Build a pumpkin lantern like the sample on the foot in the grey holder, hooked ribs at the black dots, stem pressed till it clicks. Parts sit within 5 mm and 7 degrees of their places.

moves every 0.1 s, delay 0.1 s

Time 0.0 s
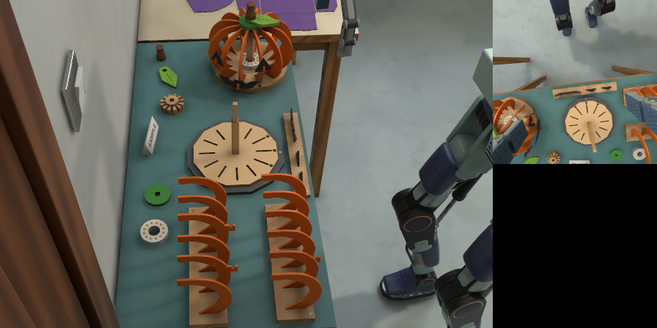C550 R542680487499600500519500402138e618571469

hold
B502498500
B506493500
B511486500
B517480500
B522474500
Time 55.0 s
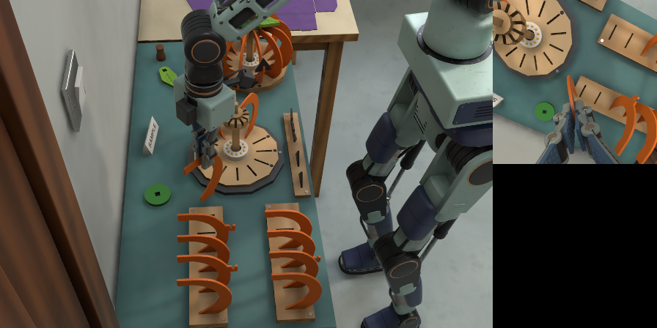C550 R481718440497600499574502433003e554598455

R499500532501462499500
R499500531500463499500
R499499531500463498500
R498500531499463498500e493496524
R499500531499462499500
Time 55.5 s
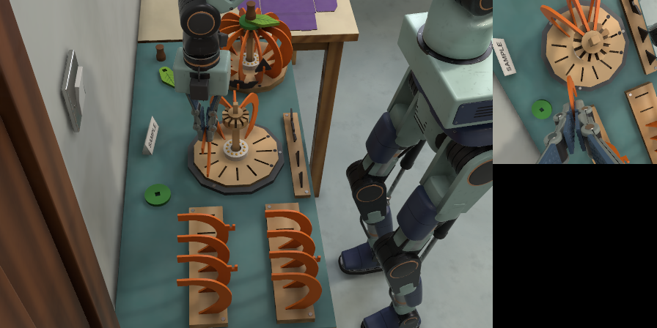C550 R480717459500600499600500505003e548594473

R499500532499462499500
R499499532499462499500
R499500531499463499500
R499501531499463499500
R499501527498467499500
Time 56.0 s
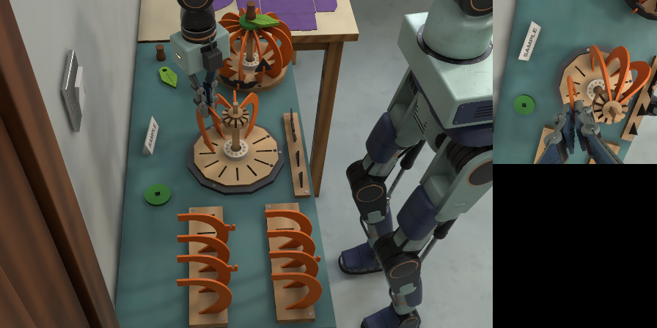C550 R480717475503600498577499563003e546593485

R499502523498472500500
R499507514499483500500
R500512505500493500500
R500510501
R500504500
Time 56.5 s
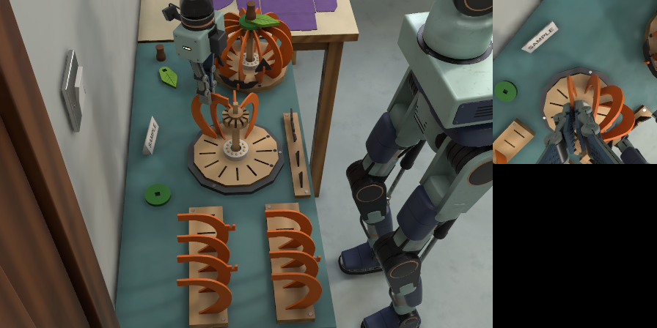C550 R480721485504600497546500589003e543594493

hold
hold
hold
R499502500498500499500
R499505500497500498500
R499505501497500498500e494505502
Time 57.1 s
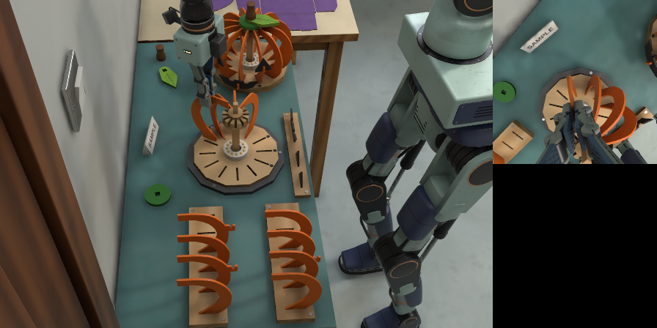C550 R480722485505600496545501589003e541596495

R500503500
R501502499
R501502500
R501503500
R501504500501500501500
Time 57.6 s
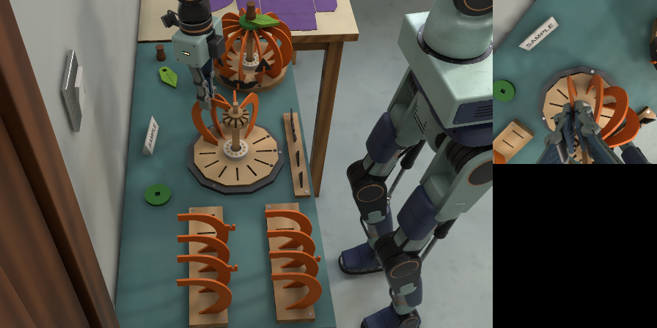C550 R480724485506600494545502589003e541596494

R501505500
R500505500
R500506500
R500506500
R500504500
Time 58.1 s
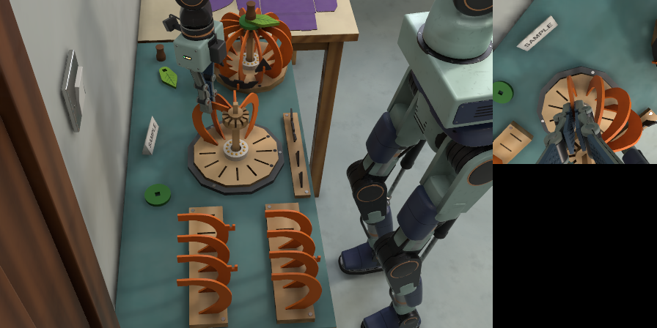C550 R480727484505600495546502589003e540597494

hold
hold
R500501500500500500510
hold
hold
